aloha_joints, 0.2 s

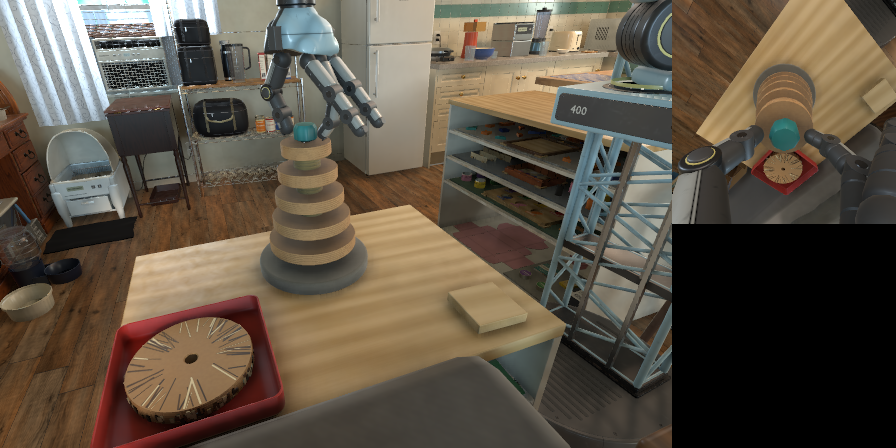R joints 38 38 38 93 -27 58 -116, 752 -144 284, 0 0 -100, -57 82 0, 54, tips 0 -40 176, 30 125 157, 0 38 178, -30 125 157. Torso joints 546. Base. Camera 962 481 431, -34 -82 -46, -91 40 -3
[0.655, 0.671, 0.656, 1.628, -0.469, 1.004, -2.019, 0.36, 0.000, -0.040, 0.176, 0.030, 0.125, 0.157, 0.000, 0.038, 0.178, -0.030, 0.125, 0.157, 0.546, 0.000, 0.000, 0.000]

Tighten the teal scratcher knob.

[0.654, 0.672, 0.653, 1.627, -0.467, 1.003, -2.012, 0.36, 0.000, -0.040, 0.175, 0.030, 0.125, 0.157, 0.000, 0.038, 0.178, -0.030, 0.125, 0.157, 0.546, 0.000, 0.000, 0.000]
